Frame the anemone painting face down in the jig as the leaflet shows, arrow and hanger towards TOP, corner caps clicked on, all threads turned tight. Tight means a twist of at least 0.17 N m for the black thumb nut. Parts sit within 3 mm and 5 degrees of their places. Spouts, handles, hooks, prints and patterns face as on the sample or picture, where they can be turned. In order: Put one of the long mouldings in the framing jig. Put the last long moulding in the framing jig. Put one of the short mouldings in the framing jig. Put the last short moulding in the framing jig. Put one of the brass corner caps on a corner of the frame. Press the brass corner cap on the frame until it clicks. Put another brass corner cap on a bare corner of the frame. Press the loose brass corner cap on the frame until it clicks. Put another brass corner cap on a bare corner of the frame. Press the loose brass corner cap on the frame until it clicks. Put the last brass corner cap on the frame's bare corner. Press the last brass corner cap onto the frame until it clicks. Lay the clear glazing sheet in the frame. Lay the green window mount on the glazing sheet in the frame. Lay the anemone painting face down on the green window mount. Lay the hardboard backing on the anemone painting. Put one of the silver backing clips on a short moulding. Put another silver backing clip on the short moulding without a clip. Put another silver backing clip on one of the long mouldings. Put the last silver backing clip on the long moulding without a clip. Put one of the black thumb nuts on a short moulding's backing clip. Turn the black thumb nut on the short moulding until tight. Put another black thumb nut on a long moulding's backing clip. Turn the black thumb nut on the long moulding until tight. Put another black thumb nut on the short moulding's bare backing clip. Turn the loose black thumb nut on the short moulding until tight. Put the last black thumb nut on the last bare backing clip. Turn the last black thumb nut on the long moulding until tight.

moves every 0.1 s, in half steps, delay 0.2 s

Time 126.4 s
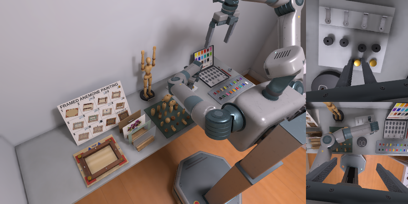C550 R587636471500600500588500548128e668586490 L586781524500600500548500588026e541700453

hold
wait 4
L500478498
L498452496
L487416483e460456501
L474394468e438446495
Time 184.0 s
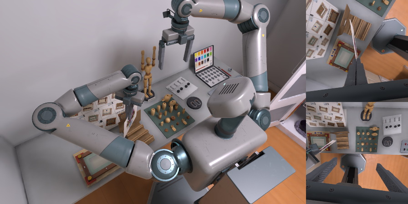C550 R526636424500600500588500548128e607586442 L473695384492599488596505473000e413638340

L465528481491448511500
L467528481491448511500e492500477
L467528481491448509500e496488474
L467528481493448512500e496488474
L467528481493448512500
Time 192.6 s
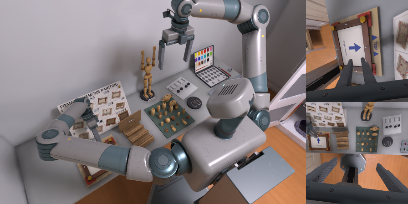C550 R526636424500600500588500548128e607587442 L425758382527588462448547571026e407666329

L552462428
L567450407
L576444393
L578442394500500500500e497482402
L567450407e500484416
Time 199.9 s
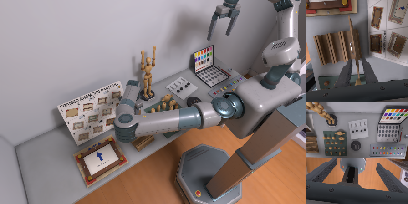C550 R594636491501600500588500547128e676587508 L476753433500600500435500576031e477664351

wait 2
L502476500
L502452500
L502424500
L500408496
L490410473496500498500
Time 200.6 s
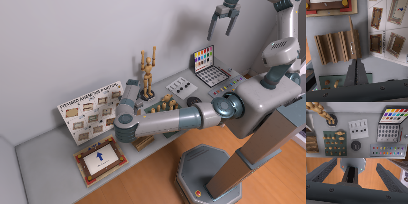C550 R594636491500600500588500547128e676587508 L476750433500600500435500576003e477663350

L474422448490502493500
L454448416485502489500
L442472393483504487500
L433488381481504487500
L431494374479504486500
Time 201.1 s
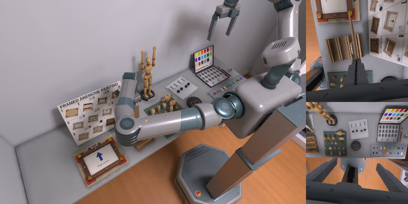C550 R595636491500600500588500547128e676587508 L472735427503600497435504576003e479662345

L431496374479504486500
L429496372479506486500
L429496372479506486500
L427496372477506486500
L429500372477504486500
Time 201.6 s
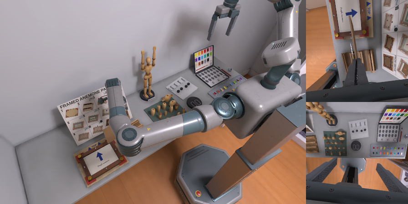C550 R594636491500600500588500547128e676587508 L459734404513598485439520576003e482665335

L431506376477504486500
L436528385479504486500
L444546397479506486500
L456554418483506489500
L468550441486504493500
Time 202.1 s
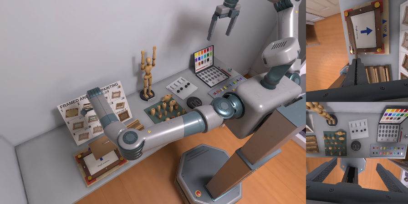C550 R594636491500600500588500547128e676587508 L445735380523593471444537574003e483666333

L481532464490502497500
L491516481
hold
hold
hold
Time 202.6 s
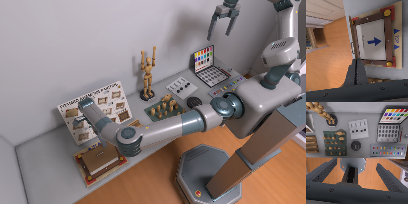C550 R594636491500600500588500547128e676587509 L438744368528588463448547572003e482666337

hold
L504508504498504504500
L505520508493506508500
L505528512493508512500
L505530512493506512500
L503530508495504508500
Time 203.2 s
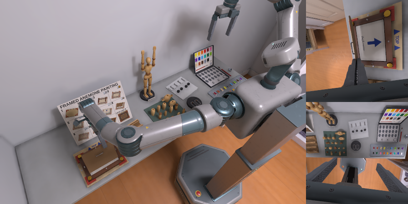C550 R594636491500600500588500547128e676587508 L438745368526588461449547572003e482667337

L502528504
L502520500
L504510500
L508502503
L512498503
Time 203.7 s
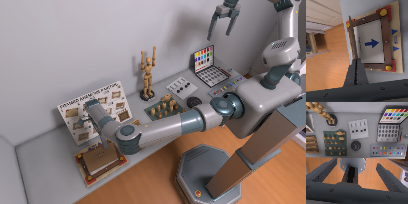C550 R594636491500600500588500547128e676587508 L439752370521588457449547572003e481667339

L510500501502498498500
L504500496504496496500
L497502492507494492500
L493504489509492491500
L495504488507494490500
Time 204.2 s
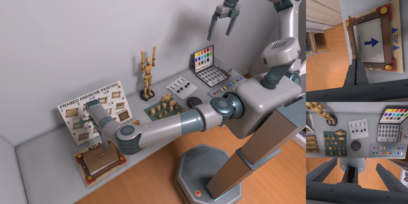C550 R595636491500600500588500547128e676587508 L439752370521588458449547572003e481667339

L499502488
L503500488
L507500488
hold
L505500492
